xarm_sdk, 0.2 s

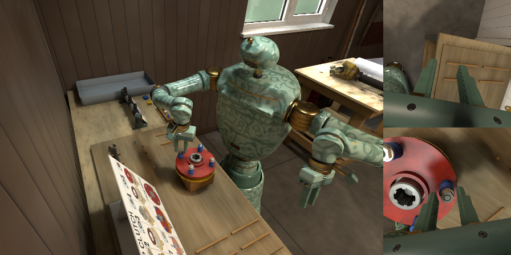R 485 -81 170, 0 1 -100, 52 -86 -1, 28. L 400 413 220, 31 15 -94, 91 -35 24, 32. Base. Camera 988 414 832, -60 -52 -61, -69 72 5
right.set_servo_cartesian([485.4, -81.4, 169.7, -179.6, -0.1, 31.2])
right.set_gripper_position(216)
left.set_servo_cartesian([399.7, 412.7, 220.2, 165.8, -14.2, 72.5])
left.set_gripper_position(246)
base.move(0.0, 0.0, 0.0)

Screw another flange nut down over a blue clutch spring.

right.set_servo_cartesian([485.6, -81.3, 170.2, -179.6, -0.1, 48.0])
left.set_servo_cartesian([399.7, 412.8, 220.1, 165.8, -14.2, 72.5])
base.move(-0.1, 0.2, 0.0)
